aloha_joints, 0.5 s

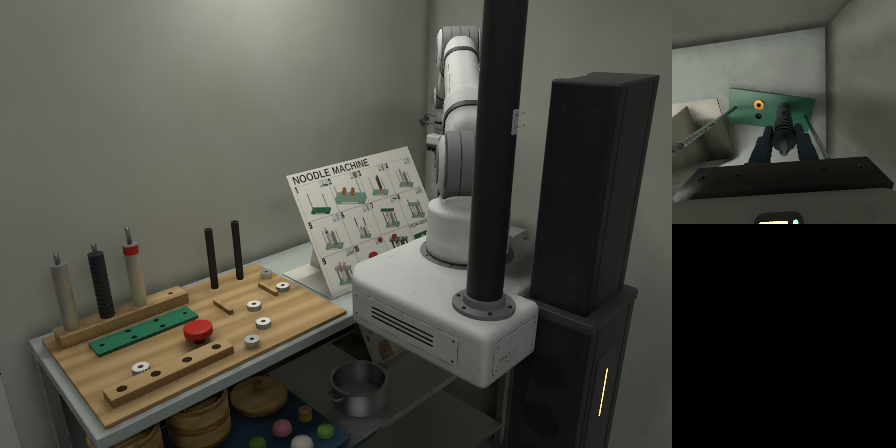R joints 49 60 60 0 60 -47, 522 -534 156, 0 0 -100, -4 -100 0, 29. Torso joints 589. Base. Camera -465 773 594, 70 -62 -35, -67 -74 -3
[0.857, 1.039, 1.045, -0.002, 1.053, -0.815, 0.27, 0.589, 0.000, 0.000, 0.000]

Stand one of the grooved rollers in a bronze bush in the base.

[0.857, 1.045, 1.045, -0.003, 1.047, -0.815, 0.00, 0.589, 0.000, 0.000, -0.001]
